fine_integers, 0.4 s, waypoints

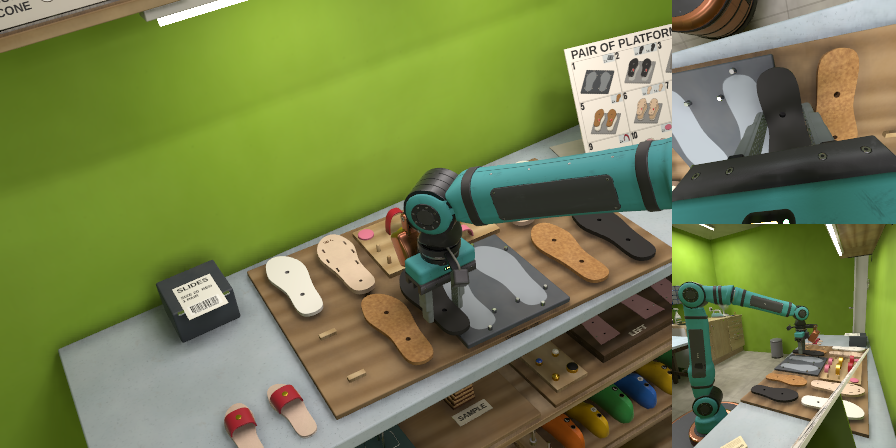R 611 155 875, 0 1 -100, 29 96 0, 50. Camera 15 870 1746, 62 -53 -58, -71 -69 -13
61137,15513,87491,-4677,-31062,-80,4976

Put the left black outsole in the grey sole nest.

59480,10540,87315,-4674,-31075,42,3979
